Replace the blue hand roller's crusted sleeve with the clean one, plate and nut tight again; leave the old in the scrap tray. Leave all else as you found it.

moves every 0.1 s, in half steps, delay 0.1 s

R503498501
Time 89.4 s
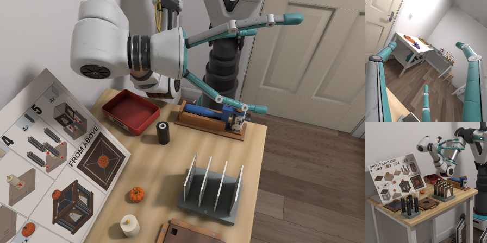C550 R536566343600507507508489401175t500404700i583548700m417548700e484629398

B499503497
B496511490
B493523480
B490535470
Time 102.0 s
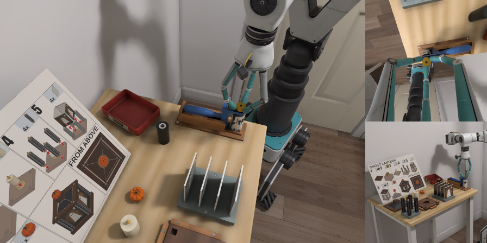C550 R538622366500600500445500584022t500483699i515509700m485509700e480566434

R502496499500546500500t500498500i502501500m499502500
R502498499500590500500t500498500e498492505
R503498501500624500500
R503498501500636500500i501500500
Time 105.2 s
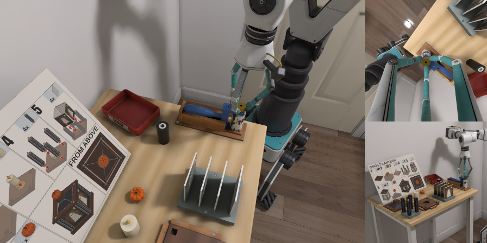C550 R538622366500600500401500512022t500483700i515508701m485510701e480553436

Rt500512496i485492494m514490494
hold
R504498498500474500500
R504498498500430500500e497506503
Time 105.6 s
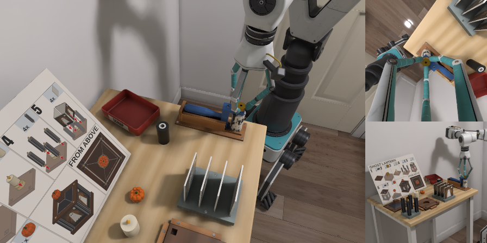C550 R538622366500600500401500512020t500484699i513508700m486509699e480553436

R504498500500390500500
R503496501498370501500i487490495m515492495
R503496501498362501500
R502496499500360500500e498514501
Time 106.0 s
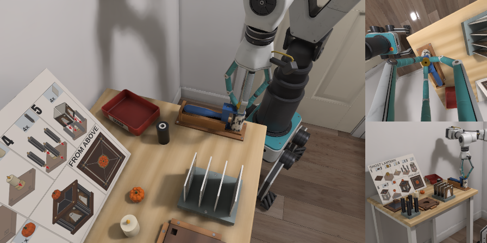C550 R538622366500600500408500461020t500484699i512509699m485508700e480554436

R503496501500358500500i488489495
R503498501500360500500
R503498501500360500500
R503498501500360500500e497510503
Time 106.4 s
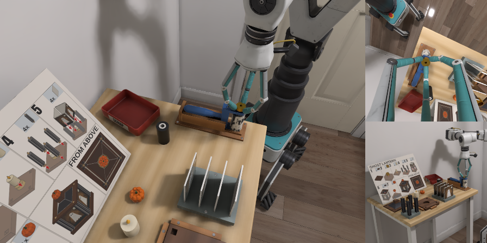C550 R538622366500600500467500406020t500484699i513508700m485508700e479557436

R502496499501358502500
R502496499500358500500
R503496501500358500500
R503498501500360500500
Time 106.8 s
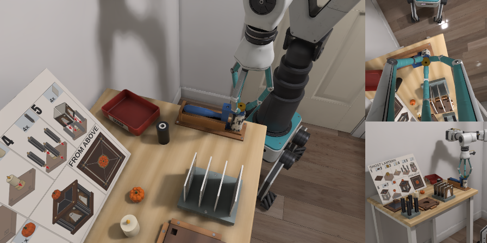C550 R538622366500600500548500412020t500484699i513508700m486509700e479559435

R503496501498360501500e500510500
R503498501498360501500
R502496499498360501500
R502498499500360500500
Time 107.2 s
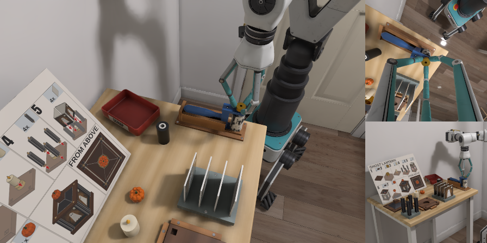C550 R538622366501600500597499476020t500484699i513508700m485508700e479561435

R504496498501358502500
R504496500501358502500e500508500
R504496500498358501500
R503496501500360500500i487489494
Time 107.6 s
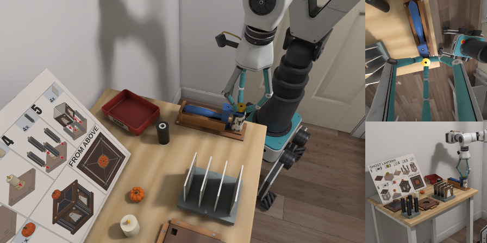C550 R538622366500600500583500556020t500484699i513508700m485508700e480563435

R503498501500360500500
R503498501500360500500e497508503
R504498500500360500500
R503496501498360501500
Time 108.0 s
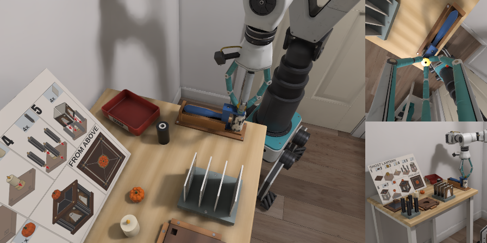C550 R538622366500600501514499599020t500484699i513508700m486508700e480565434

R503496501498384501500t500506498i494494497m507496497
R503496501500426500500t500499500i500500501m500499500
Ri501500500m499500500
R504496498500490500500t500499500i501501500m499501500
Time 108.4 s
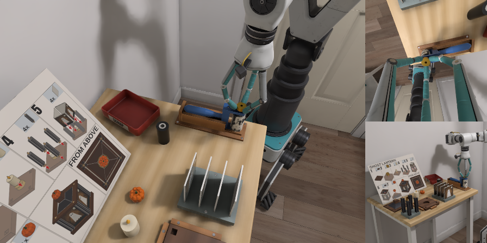C550 R538622366500600500448500585021t500483699i514508700m485508700e480566434

R504498498500522500500t500498500i502501499m499502500
R503498501500568500500t500497500i502501500m498502500
R503498501500610500500t500498500i502501500e496490506
R503498501500632500500i503501500
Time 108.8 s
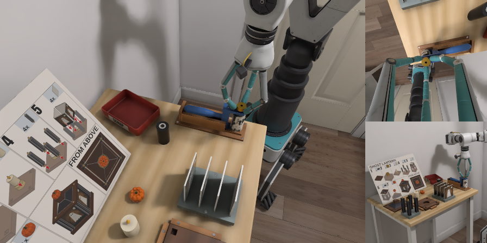C550 R538622366500600500456500590027t500480699i516510700m483510700e480566434

R503498501500640500500
R503500501501640502500
R503498501501640502500t500499500
R504498500500640500500e498488505
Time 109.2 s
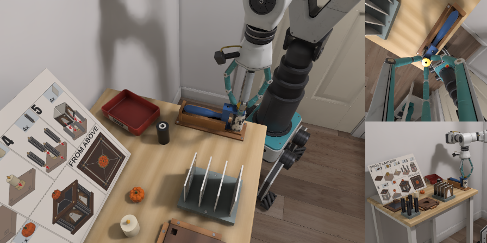C550 R538622366500600500533500594030t500479699i519511700m482511700e480564435

R502498499500640500500
R502498499500642500500
R503500501500642500500
R503498501500640500500
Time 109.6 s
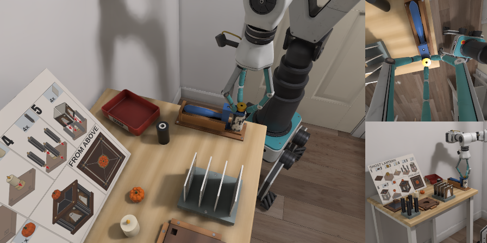C550 R538622366500600500592500539031t500478699i519511700m482511700e479562435

R503498501500640500500e498488505
R503498501500640500500
R504498498500640500500
R503498501500640500500
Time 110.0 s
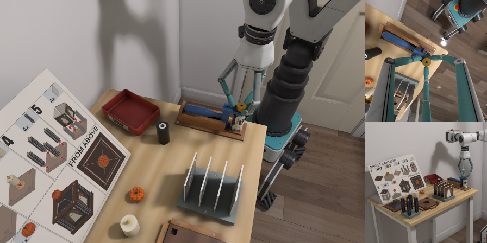C550 R538622366500600500591500458031t500478699i519511700m482511700e479560435

R503498501500640500500e498488505
R503498501500642500500
R504498500500642500500
R504498498500640500500
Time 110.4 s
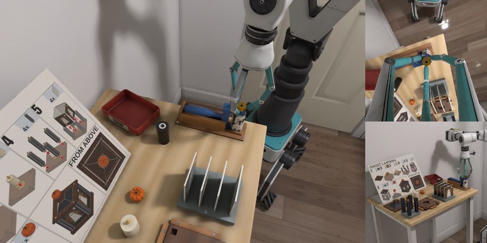C550 R538622366500600500530500405031t500478699i519511700m482511700e479558436

R502498499500640500500e498488505
R503498501500640500500
R503498501500642500500
R503498501500640500500
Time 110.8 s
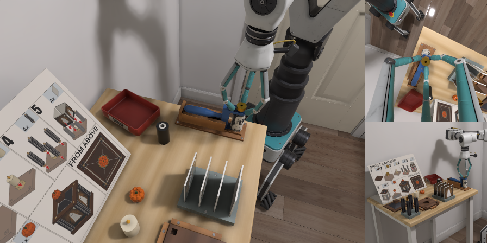C550 R538622366500600500449500414031t500478699i519511700m482511700e480556436

R503498501500640500500e500482504
R503498501500640500500
R503498501498616501500t500505500i495497500m505497500
R503498501498574501500
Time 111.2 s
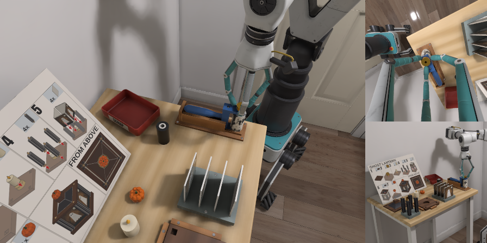C550 R538622366500600500402500480031t500478699i519511700m482511700e480553436

Rt500505500i495497500m505497500
R502498499500510500500t500499500i499500500m505496500
Rt500504499i494497498m506496498
Rt500509497i489494495m510493495
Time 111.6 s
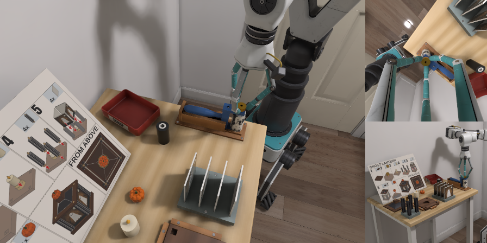C550 R538622366500600500401500512023t500482700i516508700m486509701e480553436

R504498500i489494496
hold
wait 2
R503496501500454500500
R503496501500406500500
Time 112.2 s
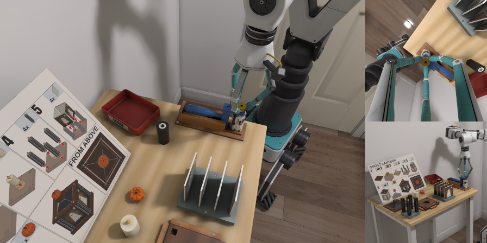C550 R538622366500600500401500512020t500483699i514508699m487508699e480553436

R503496501500372500500
R502498499500362500500i492493497m511495497e498514501
R502498499500360500500i492492496m512495496
R503496501500360500500
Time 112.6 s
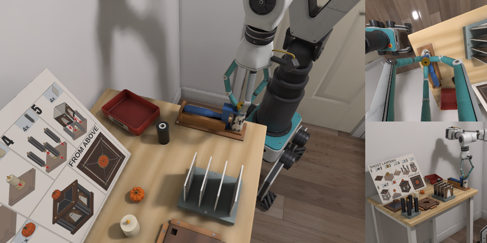C550 R538622366500600500413500451021t500483699i514509699m486508700e479555436

R503496501500360500500t500509497i490492496
R503496501500360500500t500510497i488492496m513493495
R504498500498360501500t500511496i487491495m514492494e500510500
R504498500498358501500
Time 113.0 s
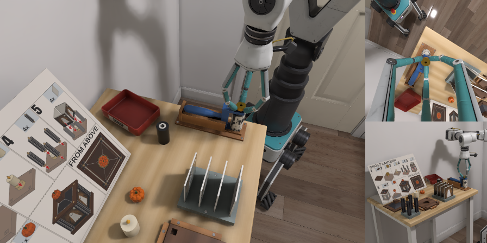C550 R538622366500600500477500403020t500483699i514508699m486508700e479558436

R503498501500358500500
R503496501501358502500t500511497m514492495
R502496499501360502500
R502496499500360500500e500510500
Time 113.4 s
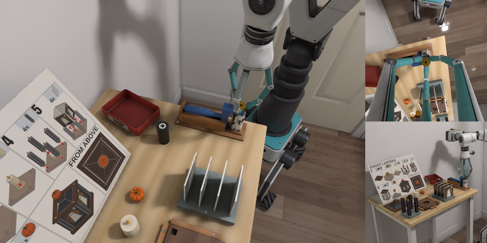C550 R538622366501600500557500418020t500483699i514508699m487508699e479560436

R502496499500360500500
R503496501500360500500
R503498501498360501500
R503498501498358501500
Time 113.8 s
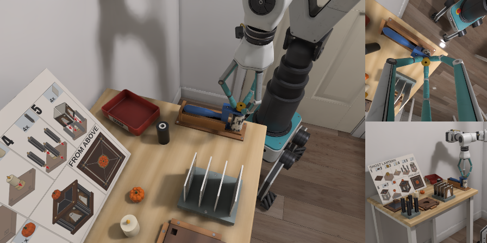C550 R538622366501600500599499486020t500483699i514508699m487508699e479561435

R503496501498358501500e500508500
R503496501501358502500
R504496500501360502500
R504498500500360500500
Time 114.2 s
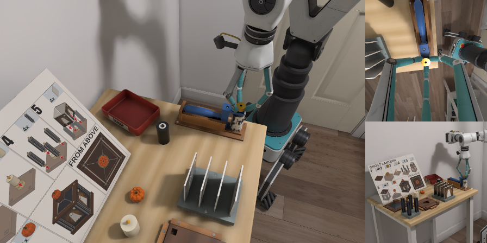C550 R538622366500600500576500565020t500483699i514508699m487508699e479563435

R504496500500360500500e499510503
R502496499500360500500
R502496499500360500500
R503498501500366500500t500508498i491492496m511494496
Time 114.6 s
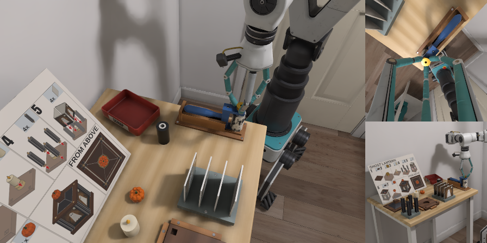C550 R538622366500600500504500600020t500483699i514508699m487508699e480565434

R503498501500404500500t500503499i497497499m504498499
R503496501498448501500t500499500i501500500m499500500
Rt500499500i501501500m499501500
R503496501500502500500t500498500i502501500m499501500
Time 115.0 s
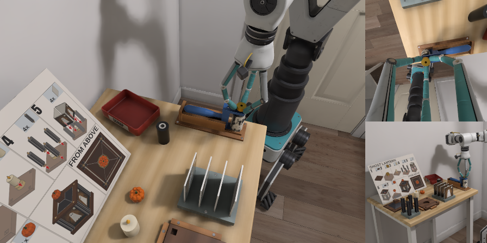C550 R538622366500600500445500584022t500482699i515508699m486508700e480566434

R503498501500546500500t500498500i502501500m499501500e497492503
R502498499500590500500
R502498499500624500500t500500499
R503498501500636500500t500501500
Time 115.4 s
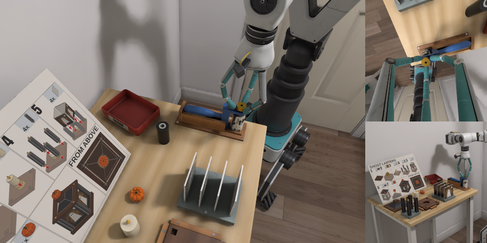C550 R538622366500600500464500593027t500480699i517510700m484510700e480565434

R503498501500640500500e498490505
R503498501500640500500
R503498501500640500500
R504498500500640500500
